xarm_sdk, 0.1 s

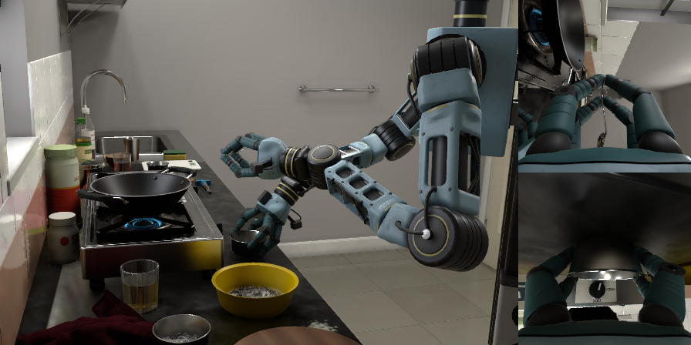R 501 35 28, 45 53 -72, -76 65 0, 72, tips 19 -43 131, 19 45 131, -19 47 131, -19 -45 131. L 498 138 265, 98 -17 0, 0 4 100, 0, tips 18 5 131, 19 -7 131, -19 -8 131, -19 5 130. Camera 10 1209 493, 36 -91 -22, -93 -37 2
right.set_servo_cartesian([500.7, 34.8, 28.4, -179.9, 43.7, -130.4])
right.set_gripper_position(546)
right.move_thumb(18.7, -42.8, 130.8)
right.move_index(18.6, 45.1, 131.1)
right.move_middle(-18.6, 47.3, 130.8)
right.move_ring(-18.6, -44.6, 130.9)
left.set_servo_cartesian([498.2, 138.4, 265.0, 89.8, 2.1, 80.0])
left.set_gripper_position(0)
left.move_thumb(18.2, 5.3, 130.7)
left.move_index(18.6, -6.6, 131.1)
left.move_middle(-18.6, -7.8, 130.5)
left.move_ring(-18.6, 4.8, 129.9)

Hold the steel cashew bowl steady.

right.set_servo_cartesian([500.7, 34.8, 39.8, -179.8, 43.8, -130.3])
right.set_gripper_position(433)
right.move_thumb(18.5, -27.9, 129.8)
right.move_index(18.6, 22.5, 129.0)
right.move_middle(-18.6, 22.5, 129.0)
right.move_ring(-18.6, -20.8, 128.9)
left.set_servo_cartesian([497.8, 138.2, 265.2, 89.7, 2.1, 80.0])
left.move_thumb(18.5, -14.6, 119.7)
left.move_index(18.6, 25.3, 108.1)
left.move_middle(-18.6, 22.3, 110.0)
left.move_ring(-18.6, -17.5, 116.7)
